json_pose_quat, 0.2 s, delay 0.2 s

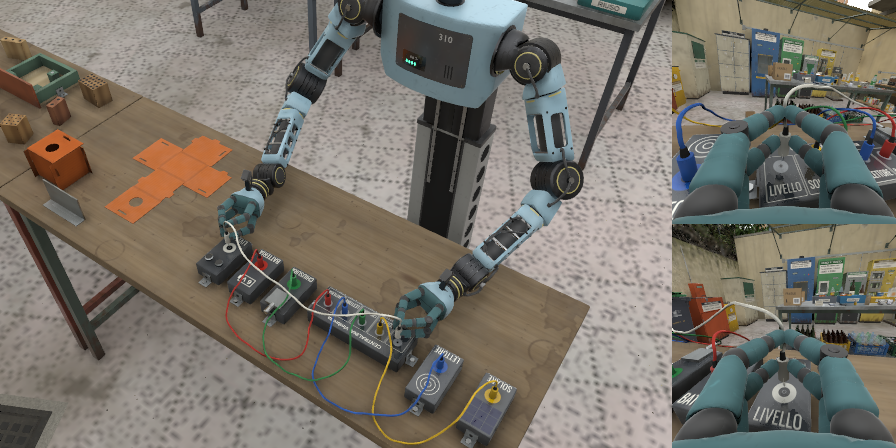R 650 -227 102, 97 22 6, 22 -98 -3, 0, tips 19 -5 131, 19 6 132, -19 10 130, -19 -13 130. L 647 263 100, 98 -21 5, -21 -97 10, 0, tips 19 7 132, 19 -6 132, -19 -11 130, -19 13 130. Base. Camera 1354 595 1194, -57 -40 -72, -58 82 0
{"right": {"position": [0.650, -0.227, 0.102], "rotation": [0.089, -0.683, -0.067, -0.722], "gripper": 0.000, "thumb": [0.019, -0.005, 0.131], "index": [0.019, 0.006, 0.132], "middle": [-0.019, 0.010, 0.130], "ring": [-0.019, -0.013, 0.130]}, "left": {"position": [0.647, 0.263, 0.100], "rotation": [0.113, 0.688, -0.039, 0.716], "gripper": 0.000, "thumb": [0.019, 0.007, 0.132], "index": [0.019, -0.006, 0.132], "middle": [-0.019, -0.011, 0.130], "ring": [-0.019, 0.013, 0.130]}, "base": [0.000, 0.000, 0.000]}

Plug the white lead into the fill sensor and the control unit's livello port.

{"right": {"position": [0.650, -0.227, 0.088], "rotation": [0.090, -0.684, -0.067, -0.721], "thumb": [0.018, 0.011, 0.122], "index": [0.019, -0.020, 0.117], "middle": [-0.019, -0.010, 0.120], "ring": [-0.019, 0.007, 0.120]}, "left": {"position": [0.647, 0.263, 0.086], "rotation": [0.112, 0.689, -0.039, 0.715], "thumb": [0.019, -0.011, 0.123], "index": [0.019, 0.020, 0.117], "middle": [-0.019, 0.010, 0.120], "ring": [-0.019, -0.009, 0.120]}}
